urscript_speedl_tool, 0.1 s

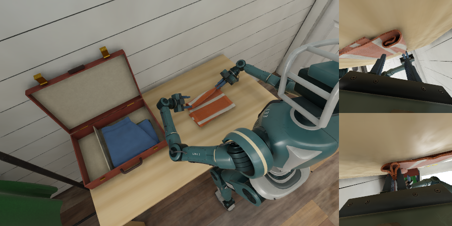R 253 976 830, -76 51 -42, 48 0 -87, 9. L 42 928 676, 74 52 41, -13 -49 86, 51. Base. Camera 1006, -8 84 54, 100 9 0

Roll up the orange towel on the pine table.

speedl(in_tool([0.000, 0.000, 0.000, 0.00, 0.00, 0.00]), a=5) # right
rq_move(240) # right
speedl(in_tool([-0.013, -0.002, 0.028, 0.00, -0.03, -1.32]), a=5) # left
rq_move(125) # left
set_base([0.000, 0.000, 0.00])
